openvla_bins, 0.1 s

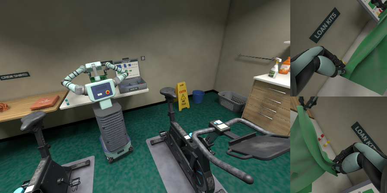R -629 -359 1931, -7 81 58, -70 -45 55, 0, tips 11 32 105, 18 45 105, 3 44 107. L -849 -312 1877, 10 77 63, 2 63 -78, 0, tips 11 -31 105, 19 -41 105, 2 -42 106. Base. Camera 822, -8 -89 -46

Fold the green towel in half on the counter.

127 120 128 130 122 128 0 128 128 128 128 128 128 128 128 128 127 121 128 133 131 130 0 128 128 128 128 128 128 128 128 128 128 128 128
